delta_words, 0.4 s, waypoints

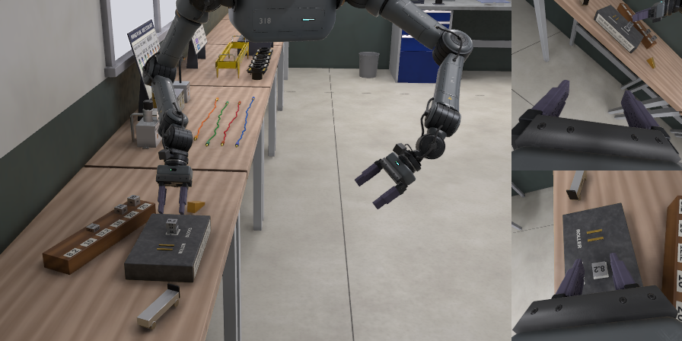R -237 749 1594, -5 76 -64, -100 0 8, 48. L 314 703 1605, -79 59 -13, -35 -27 90, 94. Base. Camera 871, 0 37 93, 100 0 0

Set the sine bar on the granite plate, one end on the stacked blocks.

R left 1 up 76 L right 0 B500500500
